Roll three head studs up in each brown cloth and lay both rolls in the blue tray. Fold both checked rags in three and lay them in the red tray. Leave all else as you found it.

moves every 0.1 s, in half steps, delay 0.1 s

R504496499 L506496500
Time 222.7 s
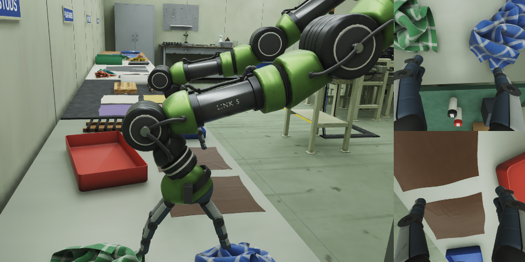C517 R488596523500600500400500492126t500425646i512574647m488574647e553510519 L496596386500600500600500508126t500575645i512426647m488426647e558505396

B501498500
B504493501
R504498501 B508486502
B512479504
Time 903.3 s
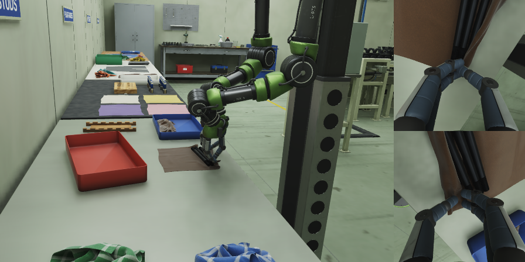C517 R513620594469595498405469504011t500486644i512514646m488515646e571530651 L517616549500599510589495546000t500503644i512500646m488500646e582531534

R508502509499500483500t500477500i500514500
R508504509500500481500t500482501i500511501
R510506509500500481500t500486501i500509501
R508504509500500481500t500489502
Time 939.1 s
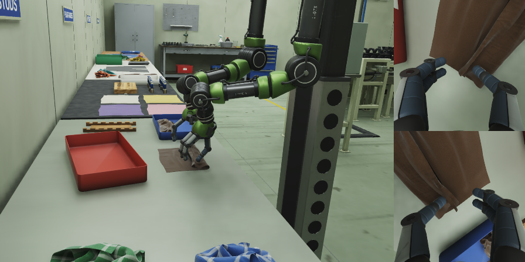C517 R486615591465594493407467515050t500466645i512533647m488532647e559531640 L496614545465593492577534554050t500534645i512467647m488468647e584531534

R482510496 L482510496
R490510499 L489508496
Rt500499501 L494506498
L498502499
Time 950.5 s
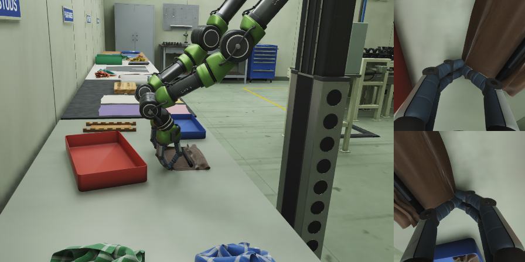C517 R465621586500600500400500505000t500496644i512501645m488500646e508510616 L476621540499600499589501546000t500509644i512499645m488499646e530513533

R511486504495498509500 L508488501501500509500
R515480505494498513500 L512480502500500513500
R517474506495500515500 L516474503499500515500
R520470504497500516500 L518470504497500516500
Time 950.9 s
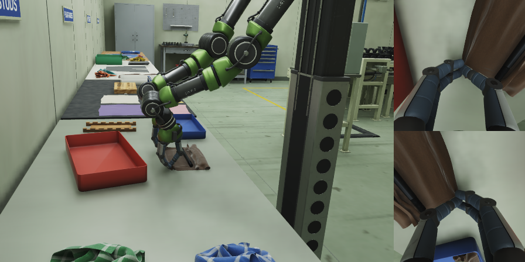C517 R465620587496600498400496504000t500497643i512501645m488500646e516517620 L476620540495600500589505546000t500509644i512500645m488499646e537518533

R522468505499500516500 L522468505495500515500
R523468506499500516500 L523468506493500515500
R525468506501500517500 L525468506493500515500
R527470507501500517500 L527470507493500515500
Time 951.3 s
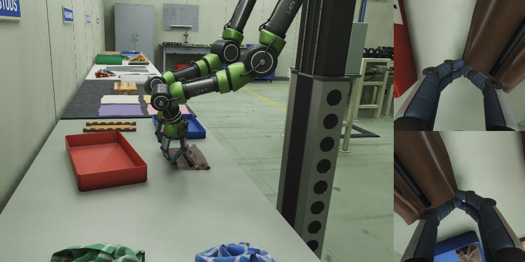C517 R468615587487599497401487504000t500497643i512501645m488500646e529524625 L479615541487599497588513545000t500509644i512500645m488499646e550524534

R530472506501500517500 L529472508493500515500
R532474506501500517500 L531474508493500515500
R534476507501500517500 L532476506493500515500
R534478507501500515500 L532478506493500515500
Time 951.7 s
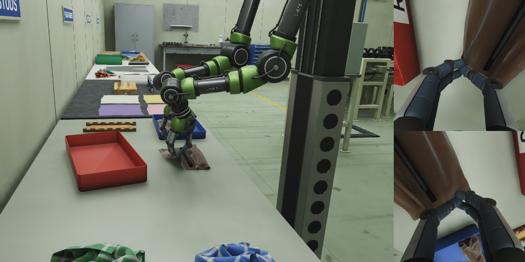C517 R472610588478597497403478504000t500497643i512501645m488500646e539528630 L483611542479598494587521545000t500509644i512500645m488499646e561528534

R530482506500500513500t500511494i500491496m500492495 L530482506494500513500
R523486506501500511500 L523486506495500509500
R518490504t500511495i500492496 L516490503
Rt500507496i500495497m500495497
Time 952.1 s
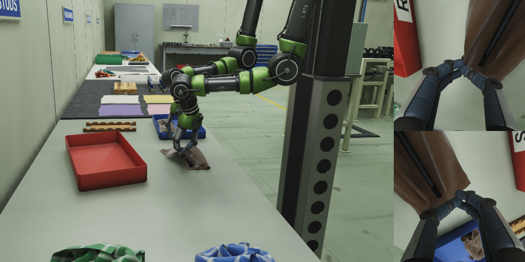C517 R477608589471596498404471504000t500497644i512501646m488501645e549530634 L487608543473596490585528544000t500508644i512500645m488499646e571530535

Rt500502499i500499499m500499499 L504498501499500502500
Rt500498500i500501500m500501500
Rt500499500
hold
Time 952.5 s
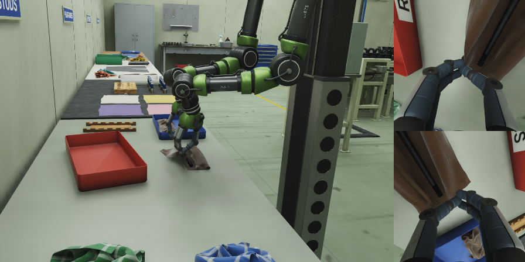C517 R477607589470595498405470504000t500495644i512503646m488503646e549530634 L488608543473596490585529544000t500508644i512500645m488499646e572530535

hold
R497500497499502497500
R490502491499504496500t500494501i500506501m500506501
R480504483499508491500t500484501i500514501m500515501
R473508479497510489500t500483501i500519501m500519501
R471512478499512485500t500482500i500520500m500520500
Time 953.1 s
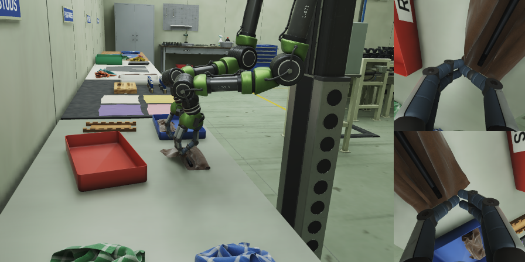C517 R475608588473596498404473506009t500485645i512511647m488511647e545529632 L488608543472596490585529544000t500508644i512500645m488499646e572530535

R471514478499512485500t500489500m500513500
R475514481499514485500i500507500
R477514486499514485500t500499501i500502500m500502500
R480516489497514484500
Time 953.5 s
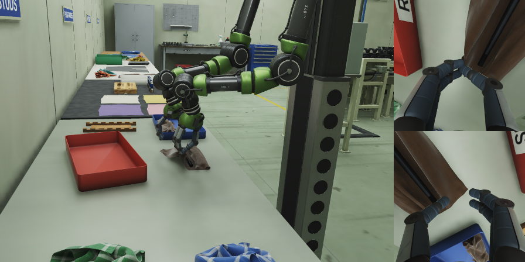C517 R471610585480598499403480512038t500472645i512527647m488527647e538527628 L488608543472596490585529544000t500508644i512500645m488499646e572530535

R481520494497514484500
R481524494497514482500
R482526496499514483500
R486526498499514485500
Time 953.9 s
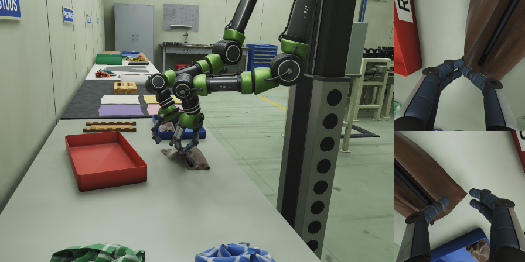C517 R468613583488599499403489520038t500472646i512527647m488527647e529524625 L488608543472596490585529544000t500508644i512500645m488499646e572530535

R492524499498512487500
R497522501499508491500
R501520503
R502516501
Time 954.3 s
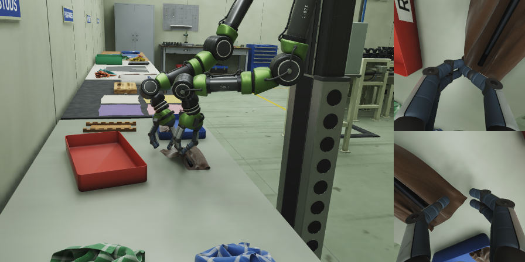C517 R466618583497600499404497527037t500472646i512527647m488527647e519519621 L488608543472596490585529544000t500508644i512500645m488499646e572530535

R502512501
hold
R502504501
hold
